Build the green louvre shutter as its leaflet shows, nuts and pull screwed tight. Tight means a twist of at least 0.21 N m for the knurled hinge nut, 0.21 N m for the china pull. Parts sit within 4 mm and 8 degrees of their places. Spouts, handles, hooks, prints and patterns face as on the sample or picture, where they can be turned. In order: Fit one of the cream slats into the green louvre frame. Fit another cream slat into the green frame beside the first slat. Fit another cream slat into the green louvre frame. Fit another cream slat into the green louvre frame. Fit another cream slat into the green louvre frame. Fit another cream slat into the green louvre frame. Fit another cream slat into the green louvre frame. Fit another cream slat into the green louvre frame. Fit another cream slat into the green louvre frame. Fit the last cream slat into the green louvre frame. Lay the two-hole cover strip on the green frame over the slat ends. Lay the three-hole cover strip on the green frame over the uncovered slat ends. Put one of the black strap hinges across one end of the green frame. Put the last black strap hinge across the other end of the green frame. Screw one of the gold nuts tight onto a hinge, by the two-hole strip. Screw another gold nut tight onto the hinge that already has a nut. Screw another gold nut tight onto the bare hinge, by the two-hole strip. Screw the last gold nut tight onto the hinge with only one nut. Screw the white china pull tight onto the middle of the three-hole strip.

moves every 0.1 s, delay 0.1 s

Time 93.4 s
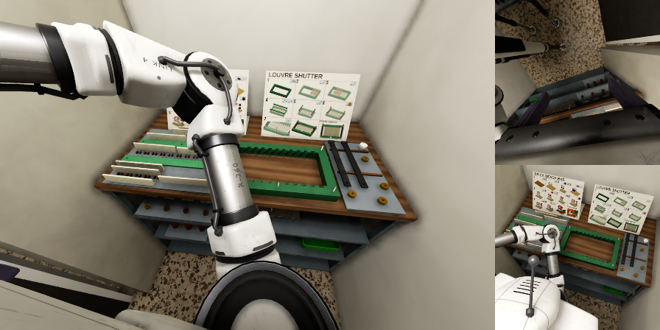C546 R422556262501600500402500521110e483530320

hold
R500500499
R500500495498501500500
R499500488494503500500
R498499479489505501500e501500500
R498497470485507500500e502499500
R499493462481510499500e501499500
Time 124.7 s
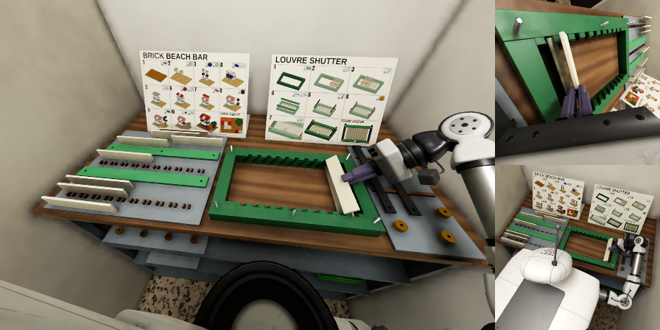C546 R567593324430571504429430508006e596586238

R491510501501501500500
R489511501
R488512501501501500500
R490510501
R494506500
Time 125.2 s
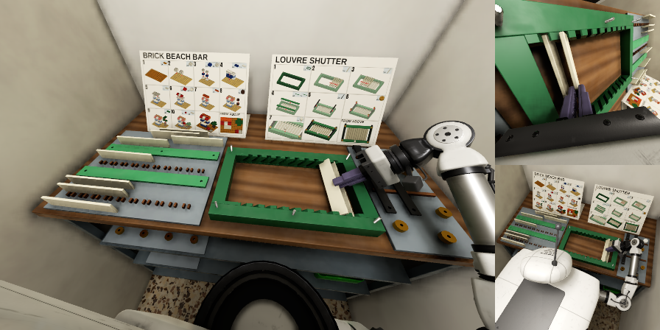C546 R562597324430571505429430507006e595590237

hold
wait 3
R500500500500500500510
R500500500500501500505
hold
hold
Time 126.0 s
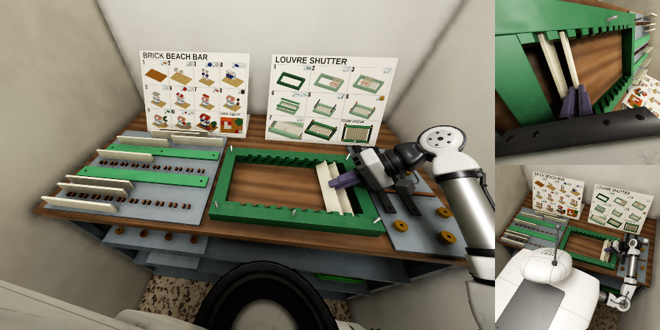C546 R561599324430571506430429507016e595591236

hold
hold
hold
hold
R504495500
R506489500
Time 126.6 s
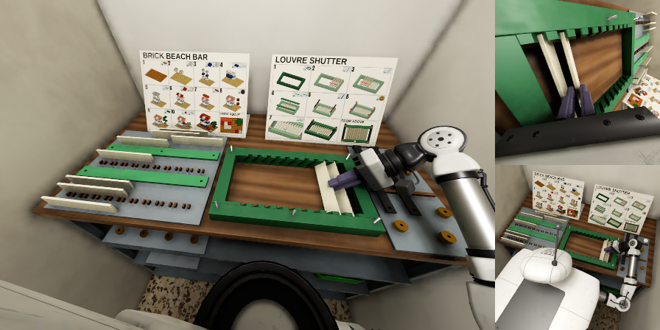C546 R561598324430571507430429508011e595591236

R502479501500499499500e502484505
R493472504500497498500e503477510
R478465510500491496500e504468525
R463466515500485493507
R450473519500479489500
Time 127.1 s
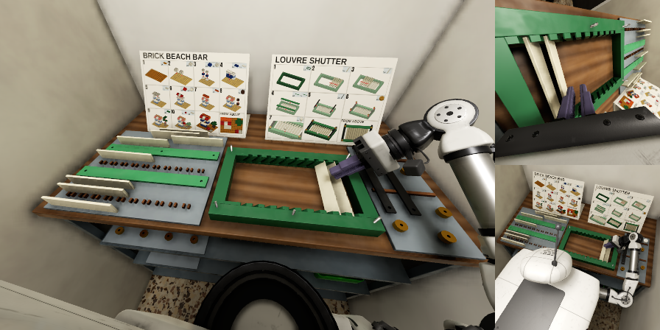C546 R556586327432573501427432502011e596582241

R443484521501474487500e494467562
R440494523503472487500e489471564
R440499525504472487500e483471564
R441502525506473488500e476463560
R440502526507472488500e470463558
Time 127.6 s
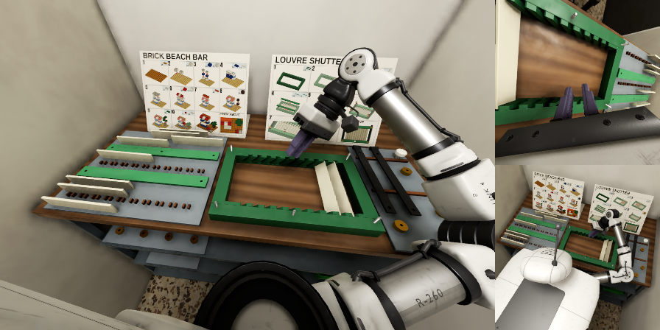C546 R524581339458588477422453459018e589562277

R441502527508472489500e464472560
R440501528509473490500e459480560
R440501529510473491500e455484556
R440501529512473491500e451486552
R440501529513472492500e448488547
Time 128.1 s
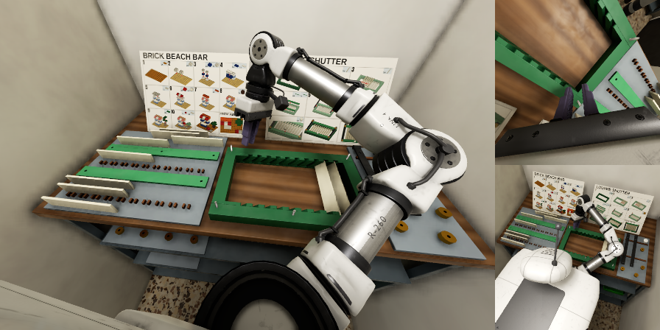C546 R497581351484596478442472423018e572552301

R439501530513472494500e446490541
R439501531513473496500e445492536
R439501531513475497500e446494530
R444500528510481498500e450496524
R451500523507488499500e455498519
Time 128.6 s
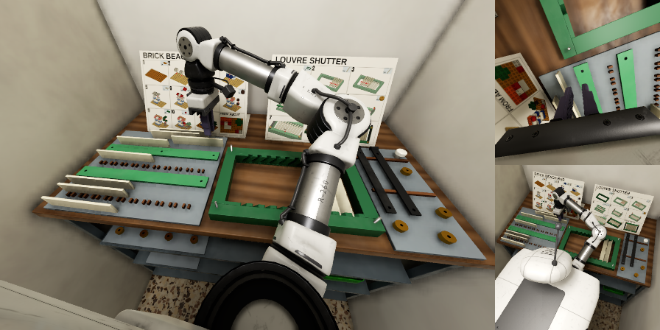C546 R466581365499600496483496402018e545547322

R466501517504494500500e468499512
R479501511
R491500506
hold
hold
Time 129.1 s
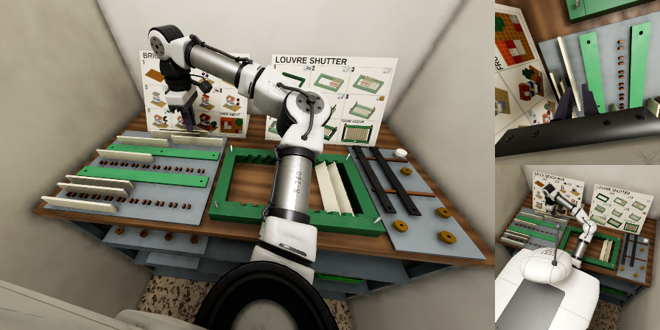C546 R453581371500600500490500400018e529546328

hold
hold
R501506502
R501513505
R502522509
R503527510
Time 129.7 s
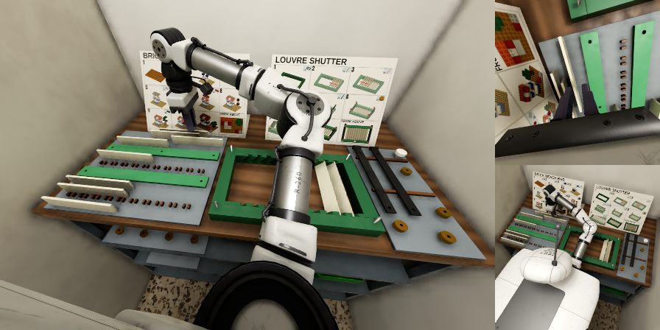C546 R453585373500600500490500400018e530549329

R503526507
R502521503e503507502
R500515501
R500512500
R500508500
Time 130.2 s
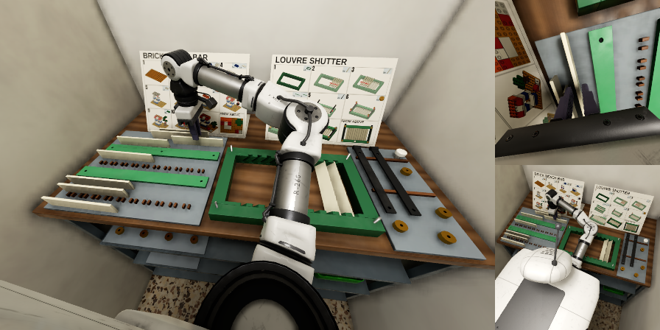C546 R454596375500600500490500400018e531554330

hold
hold
hold
R500499500500500500482
hold
R500500500
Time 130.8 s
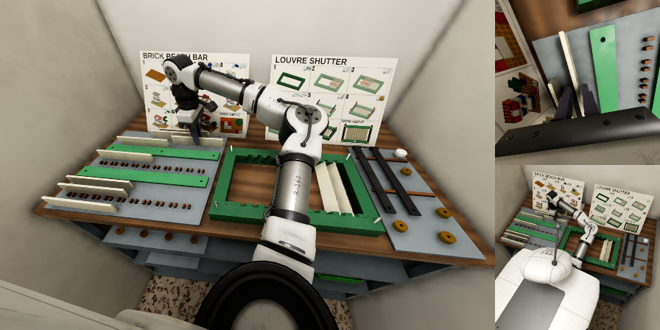C546 R454597375500600500490500400018e531554330

hold
hold
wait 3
R500494500
R500486500
R500473500
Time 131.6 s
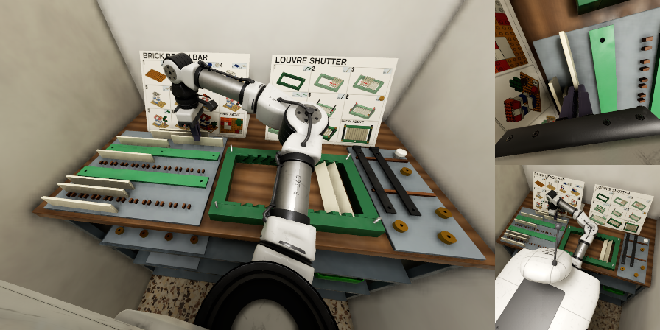C546 R454594375500600500490500400006e531553330

R502465499e494482496
R511465495499502500500e503481492
R523470488497505500500e515485489
R539480480494512501500e532492485
R550488473491518501500e544497480
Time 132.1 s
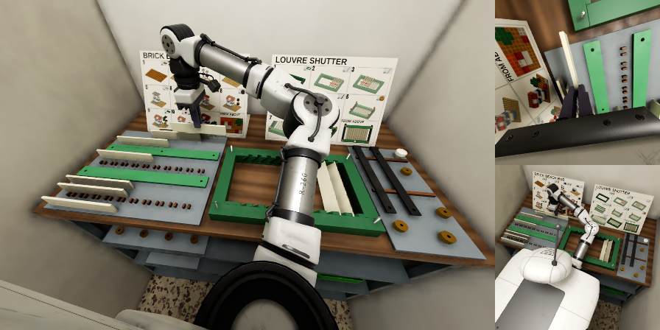C546 R460580372500600498486498401006e533547327

R557495469489523503500e552502475
R559498468487526504500e555506470
R559500468487527506500e556509465
R558500468487527507500e554509460
R558500469488528508500e553512454
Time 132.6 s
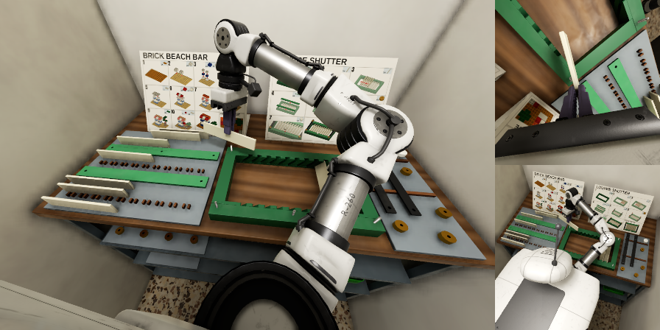C546 R492578355486597480444475421006e564549309

R557499470488528509500e550515450
R557499470489528510500e547518445
R557499470491527511500e542519441
R557499471492527511500e537520436
R557499472493527512500e531521434
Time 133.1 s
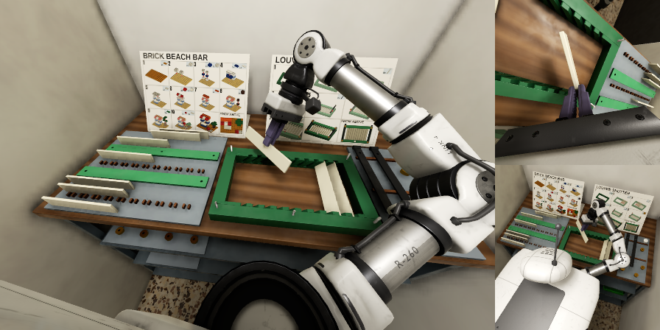C546 R517577342462589476423455456006e583555287

R557499473494527513500e525523433
R557500474496527513500e519525431
R556503475497526513500e512525435
R554508476498524512500e507528439
R546517480499518509500e502526451
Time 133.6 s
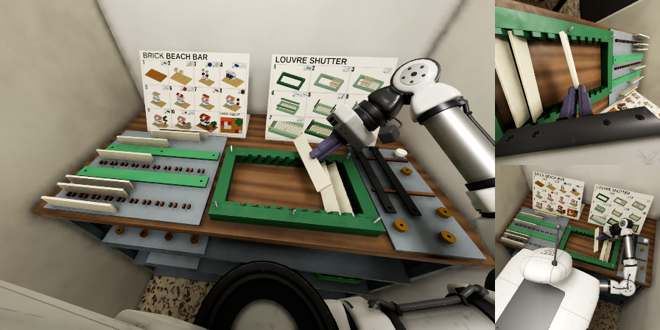C546 R546578329435576494424435497006e595567253

R535524484500512505500
R521525491499506502500
R510517496
R503510499500500500500
hold
